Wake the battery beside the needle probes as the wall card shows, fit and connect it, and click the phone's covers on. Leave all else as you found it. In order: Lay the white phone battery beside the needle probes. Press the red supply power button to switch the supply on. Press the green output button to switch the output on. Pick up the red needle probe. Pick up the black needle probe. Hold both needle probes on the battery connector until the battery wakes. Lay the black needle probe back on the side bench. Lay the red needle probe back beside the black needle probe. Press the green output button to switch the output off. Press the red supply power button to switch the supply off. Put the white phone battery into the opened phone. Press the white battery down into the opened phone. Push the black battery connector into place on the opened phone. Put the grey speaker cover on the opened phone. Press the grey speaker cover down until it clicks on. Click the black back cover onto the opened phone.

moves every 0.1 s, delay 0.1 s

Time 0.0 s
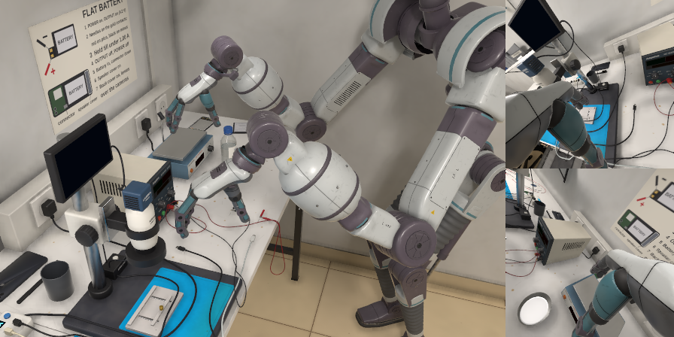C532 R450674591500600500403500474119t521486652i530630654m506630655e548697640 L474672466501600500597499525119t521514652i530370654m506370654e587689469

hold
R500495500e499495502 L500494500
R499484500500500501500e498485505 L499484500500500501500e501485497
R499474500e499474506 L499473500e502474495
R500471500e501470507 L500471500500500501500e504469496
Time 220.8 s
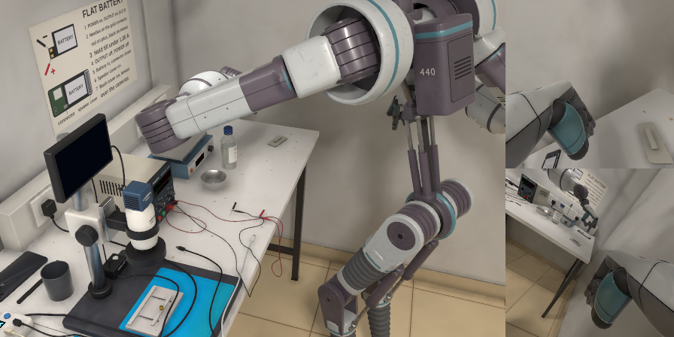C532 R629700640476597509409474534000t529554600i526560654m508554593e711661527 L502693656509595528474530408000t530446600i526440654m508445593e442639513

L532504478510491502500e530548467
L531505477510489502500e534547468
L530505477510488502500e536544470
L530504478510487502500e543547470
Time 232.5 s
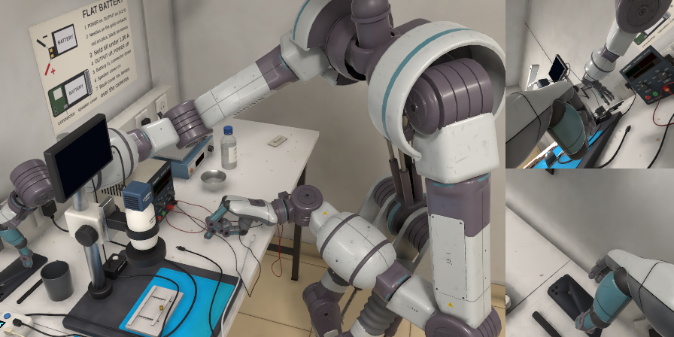C532 R344703469497600500401497515086t522505654i529612655m506612655e451654551 L470697482429567478566574511000t530446600i526440654m508445593e603699411

hold
Re495492504
Re490484508
R499499500e488480510
Re488480509
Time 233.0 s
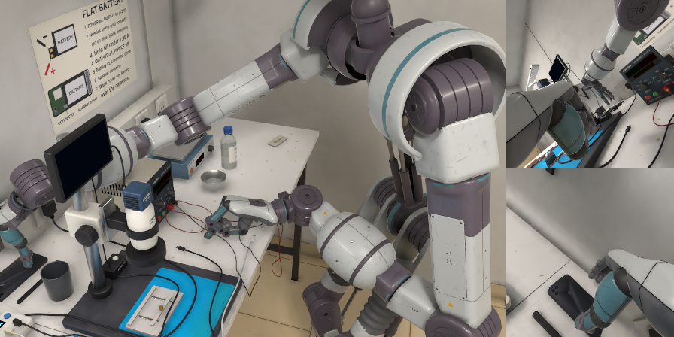C532 R344703469497600500401497515086t522505654i529612655m506612655e449651553 L470696482429566478566574511000t530446600i526440654m508445593e603699411

Re488479509
hold
R500500500e496493502
hold
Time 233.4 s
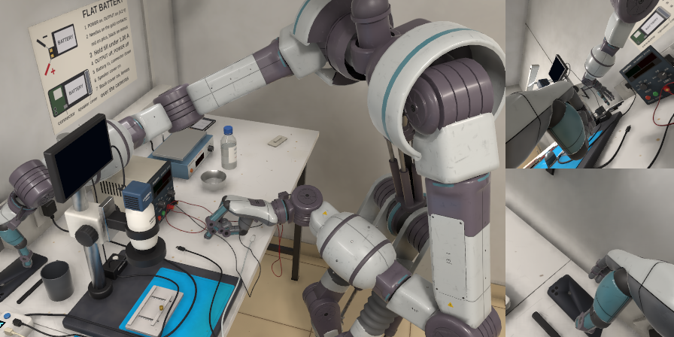C532 R344703469497600500401497515086t522505654i529612655m506612655e445643556 L470697482429567478566574511000t530446600i526440654m508445593e603699411

hold
hold
R499513502
R498524503
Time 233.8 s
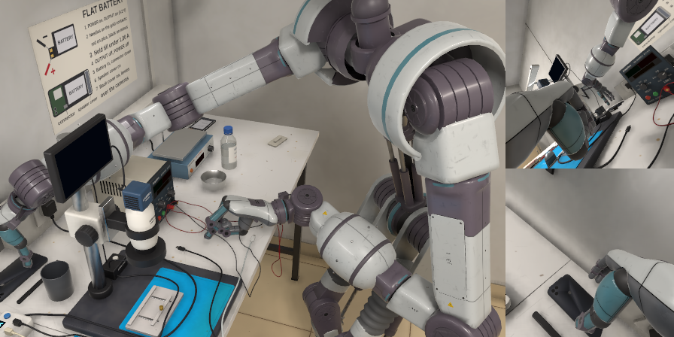C532 R344703469497600500401497515086t522505654i529612655m506612655e444643556 L470697482429567478566574511000t530446600i526440654m508445593e603699411

R499525502500499499500
R499515500
R500510500
R501510500
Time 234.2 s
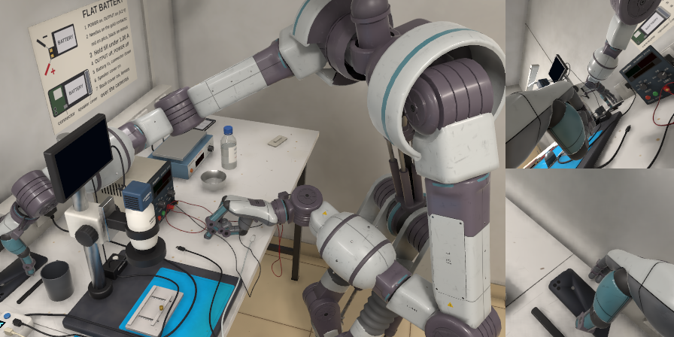C532 R343711470498600500401498515086t522505654i529612655m506612655e446645555 L470697482429567478566574511000t530446600i526440654m508445593e603699411

hold
hold
R500503500
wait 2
R500500500t500502500i500498500m500498500
R500498500i500499500m500499500
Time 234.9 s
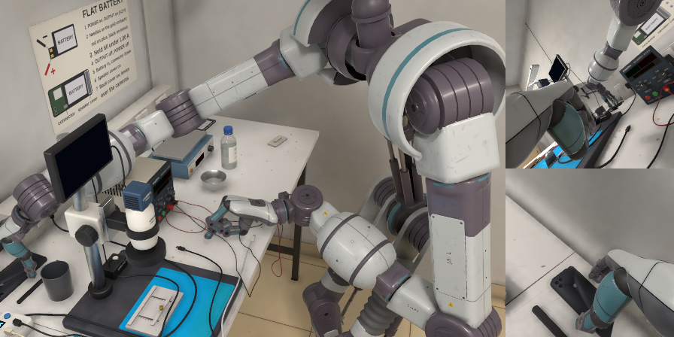C532 R343713470498600500401498515086t521505654i529611655m506612654e446646554 L470697482429567478566574511000t530446600i526440654m508445593e603699411

Rt500507500i500497500m500497500
Rt500512500i500493500m500496500
Rt500511500i500493500m500495500
Rt500498500i500501500m500498500
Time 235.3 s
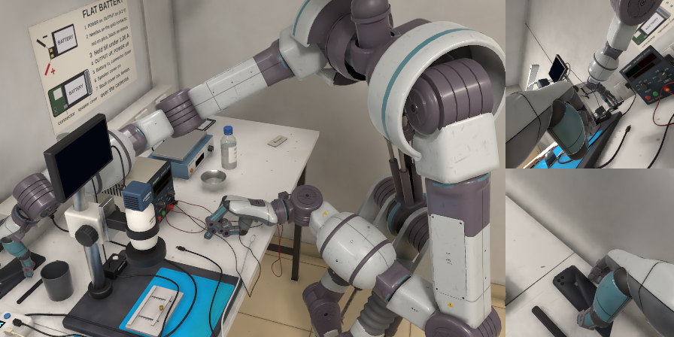C532 R343713470498600500401498515073t522513654i529606655m506608654e446646554 L470697482429567478566574511000t530446600i526440654m508445593e603699411

Ri501502500m500496500
Rm500494500
R500500500i500501500m500491500
Rm500490500
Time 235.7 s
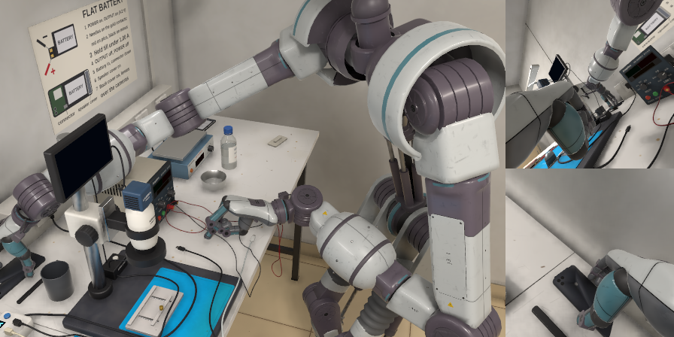C532 R343713470498600500401498515074t521510654i530607655m506602655e446646554 L470697482429567478566574511000t530446600i526440654m508445593e603699411

Rm500489500
Rt500503500i500498500m500501500
Rt500507500i500496500m500503500
Rt500509500i500495500m500502500
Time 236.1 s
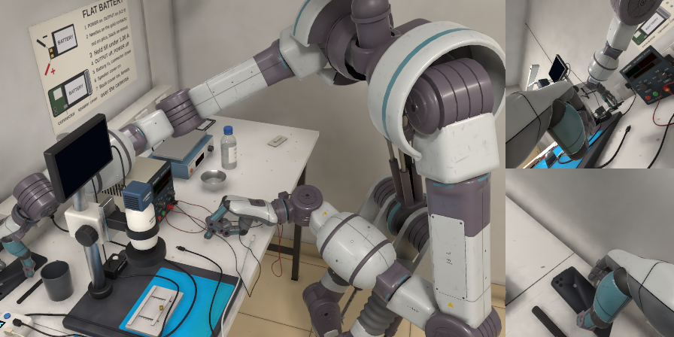C532 R343712470498600500401498515070t521510654i530607655m506595655e446646554 L470697482429567478566574511000t530446600i526440654m508445593e603699411

Rt500508500i500495500m500498500
Rt500508499i500495499m500496499
Rt500508499
Rt500508499i500496500m500495499
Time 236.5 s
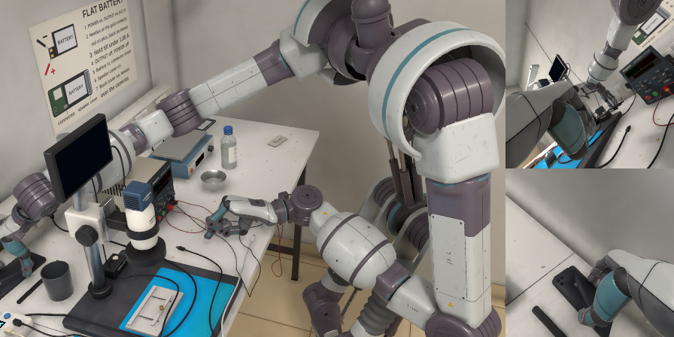C532 R343712470498600500401498515061t522517653i530600654m506597655e446646554 L470697482429567478566574511000t530446600i526440654m508445593e603699411

R500500500t500507500
R500499500
hold
hold
hold
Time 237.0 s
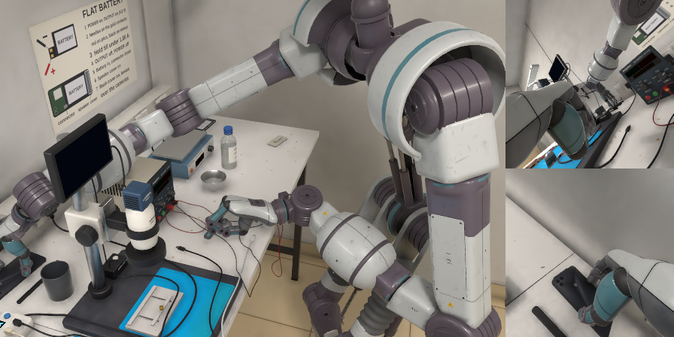C532 R343712470498600500401498515059t521519653i530599655m506597655e446646555 L470697482429567478566574511000t530446600i526440654m508445593e603699411

hold
R500496500
R500492500e497494502
R500489500
R500489500
R500490500
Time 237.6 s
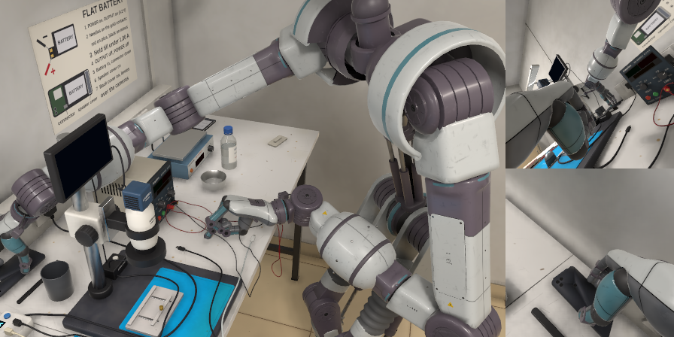C532 R343709470498600500401498515059t521519653i530599655m506597655e445644555 L470696482429566478566574511000t530446600i526440654m508445593e603699411

R499490500
R500494500
hold
hold
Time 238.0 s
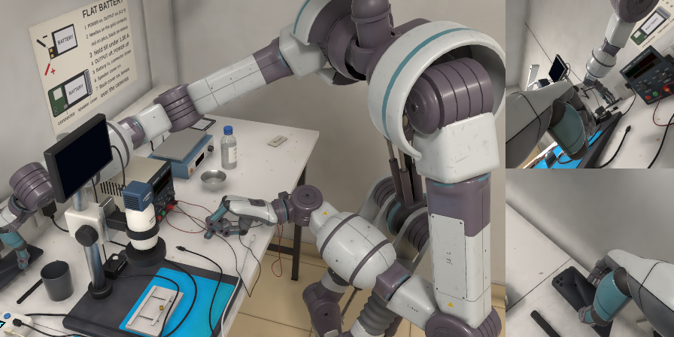C532 R343705470498600500401498515059t521519653i530599655m506597655e445643556 L470697482429567478566574511000t530446600i526440654m508445593e603699411

hold
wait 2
R504493500
R508486501500499500500
R510481503500498500500
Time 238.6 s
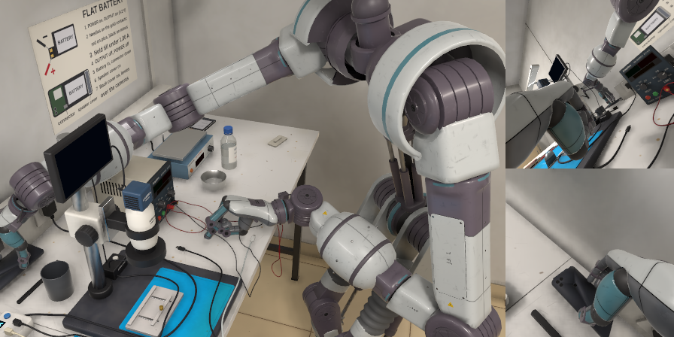C532 R344705470498600500401498515059t521519653i530599655m506597655e445643557 L470697482429567478566574511000t530446600i526440654m508445593e603699411

R511481504500498499500
R512479505500498499500
R512478508500498499500e499491519
R513478511500498499500
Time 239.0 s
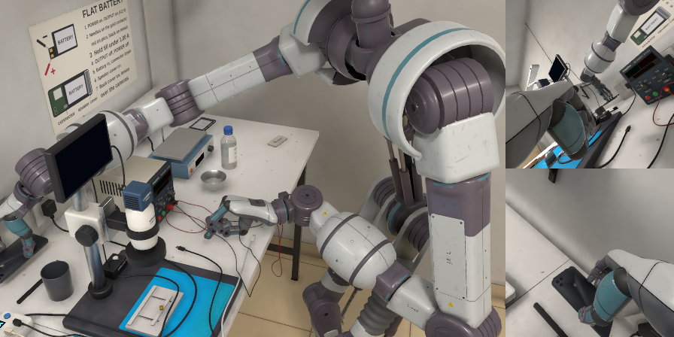C532 R349696472498600500401498512059t521519653i530599655m506597655e445642563 L470697482429567478566574511000t530446600i526440654m508445593e603699411

R513478514
R514479516500499499500
R514479518
R514480521500500498500
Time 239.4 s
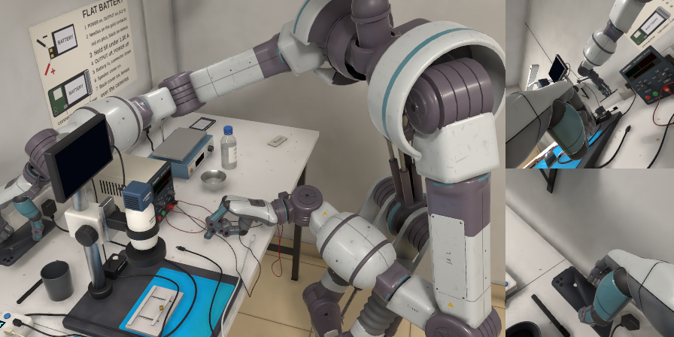C532 R354687477498600500400498510059t521519653i530599655m506596655e446639572 L470697482429567478566574511000t530446600i526440654m508445593e603699411

R514481523
R513482526e505490528
R512483528e506489529
R512484530500501499500e507490528
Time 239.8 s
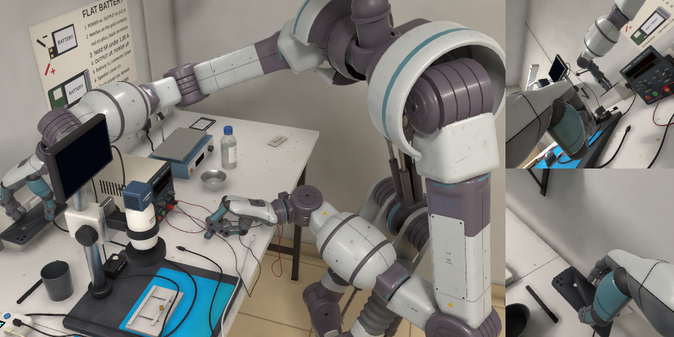C532 R361679486499600500400499510059t521519653i530599655m506596655e448636583 L470697482429567478566574511000t530446600i526440654m508445593e603699411

R513485531e509490528
R513486532501501498500
R513486533
R513488534500501499500
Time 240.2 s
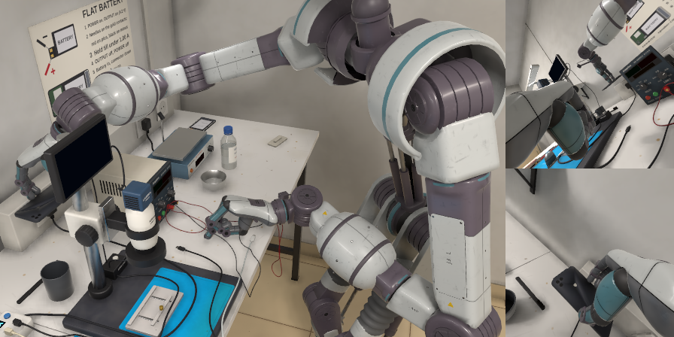C532 R366672499500600500401500511059t521519653i530599655m506597655e452631596 L470696482429567478566574511000t530446600i526440654m508445593e603699411

R514490535
R514490536500501499500
R515491537
R515493538e520483535
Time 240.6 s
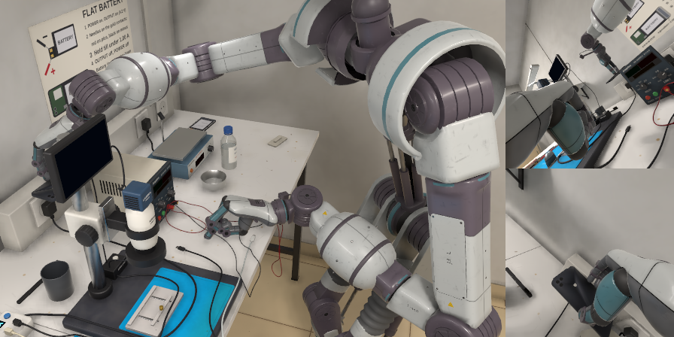C532 R372668514500600500401500512059t521519653i530599655m506597655e459628609 L470697482429567478566574511000t530446600i526440654m508445593e603699411

R516495539500500500500
R516496540
R516497540
R516499541500499500500
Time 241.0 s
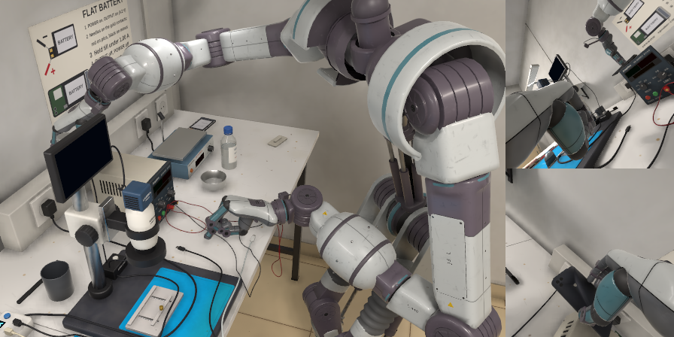C532 R379665530500600500401500512059t521519653i530599655m506597655e469621624 L470697482429567478566574511000t530446600i526440654m508445593e603699411

R517499541
R518500542
R517500543
R517499543499499500500
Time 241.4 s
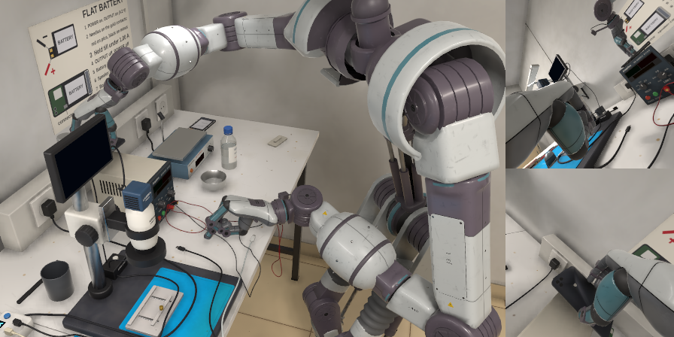C532 R387665547499600500401499511059t521519653i530599655m506597655e483611638 L470697482429567478566574511000t530446600i526440654m508445593e603699411

R517498544
R518497544
R518496545
R518495545
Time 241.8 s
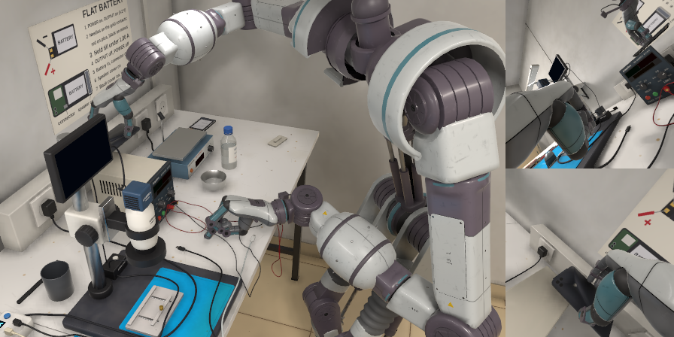C532 R394665566499600500401499510059t521519653i530599655m506597655e498595650 L470697482429567478566574511000t530446600i526440654m508445593e603699411

R518494546500501500500
R518494547e537456511
R518493547500501499500
R518492546
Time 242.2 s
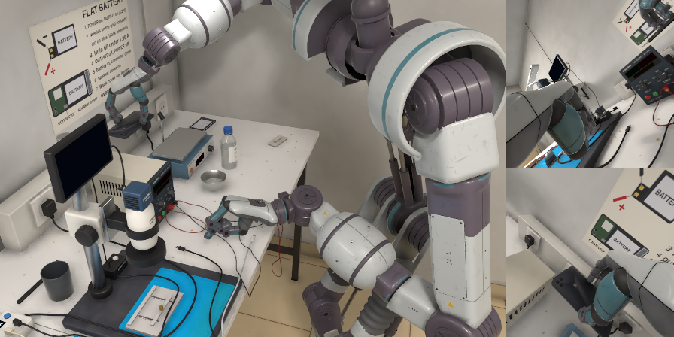C532 R402663585499600500401499511059t521519653i530599655m506597655e514576656 L470697482429567478566574511000t530446600i526440654m508445593e603699411

R518491546500501499500
R518492546
R518493547500501499500
R518494547500502499500
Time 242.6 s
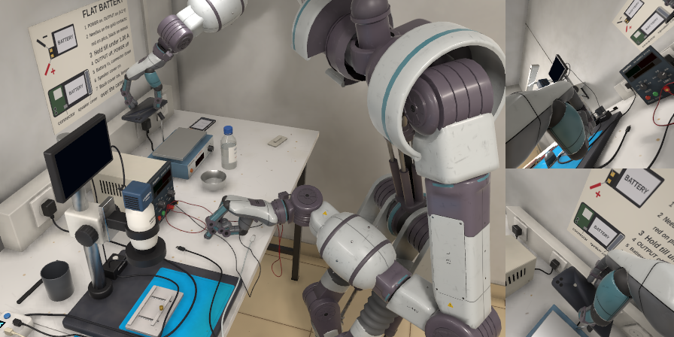C532 R411659604500600500401500512059t521519653i530599655m506597655e528559656 L470697482429567478566574511000t530446600i526440654m508445593e603699411

R518496547e527473496
R518500547
R518504547500501500500
R519509546500502499500
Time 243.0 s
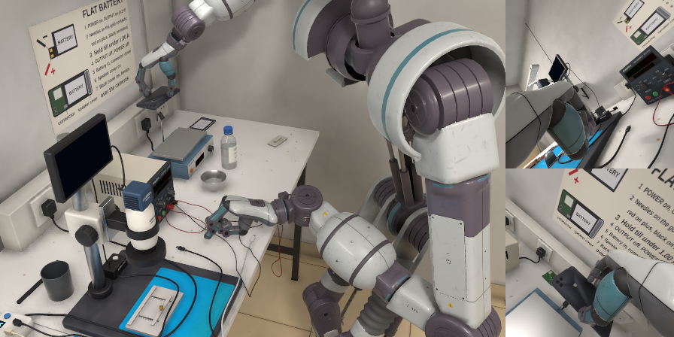C532 R419658624501600500401501513059t521519653i530599655m506597655e539547654 L470697482429567478566574511000t530446600i526440654m508445593e603699411

R517511542
R510508526500501500500
hold
hold
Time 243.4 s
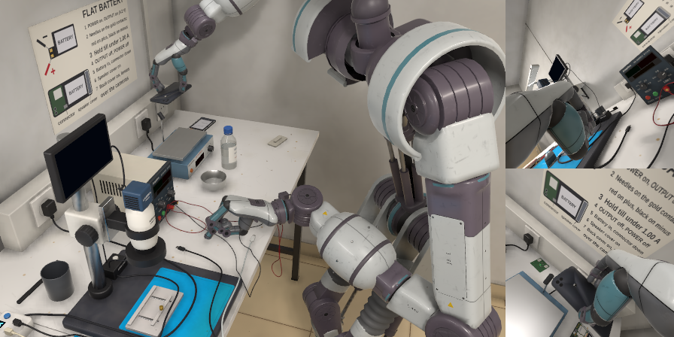C532 R426661640501600500401501515059t521519653i530599655m506597655e543541652 L470697482429567478566574511000t530446600i526440654m508445593e603699411

hold
hold
R500500500
R504505509
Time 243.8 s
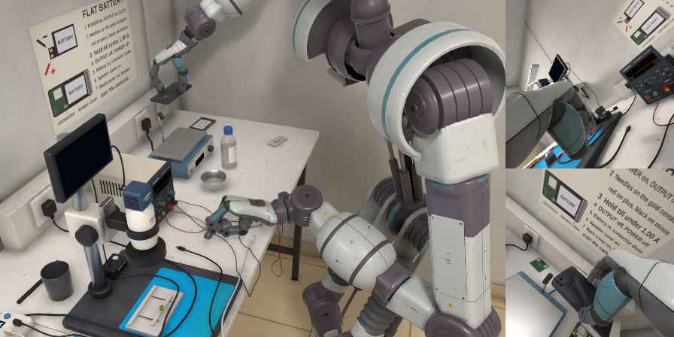C532 R426661640501600500401501515059t521519653i530599655m506597655e543541652 L470697482429567478566574511000t530446600i526440654m508445593e603699411

R510514524
R514523535
R516529538500501501500
R516533536
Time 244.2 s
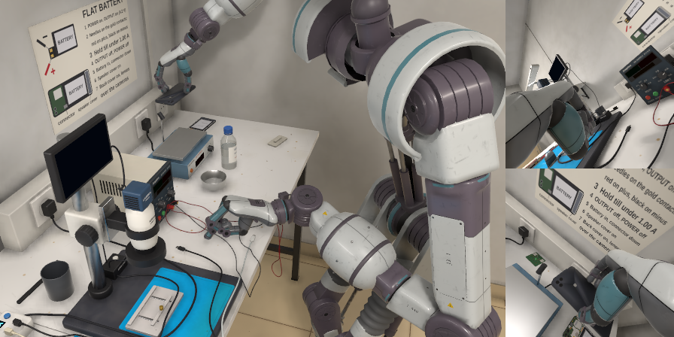C532 R429667649501600500401501515059t521519653i530599655m506597655e543540652 L470697482429567478566574511000t530446600i526440654m508445593e603699411

R515535534500500501500
R514538532500500501500
R512540529
R511541527500500501500
